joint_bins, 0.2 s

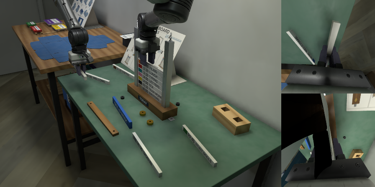R joints 63 7 -103 75 66 -69 -14, 475 33 919, 0 0 -100, 100 0 0, 30. L joints 50 51 -119 110 37 -51 -8, 247 276 825, -4 0 -100, -100 5 4, 11. Torso joints 540. Camera -94 -813 1337, 46 73 -50, 85 -53 1

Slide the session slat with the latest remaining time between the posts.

130 137 127 161 121 119 151 82 143 115 135 137 157 108 127 1 129
